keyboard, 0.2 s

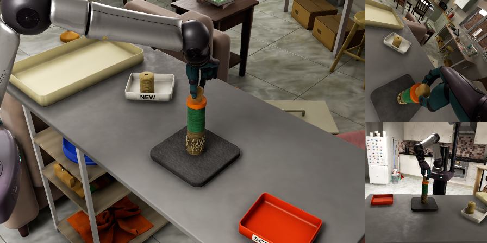R 39 646 1001, 0 100 -2, 27 2 96, 31, tips 15 23 124, 23 69 125, 6 69 124, -10 42 56, -22 42 51. Base. Camera 889, 0 60 80, 100 0 0

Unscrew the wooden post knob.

> s1 q13 x15
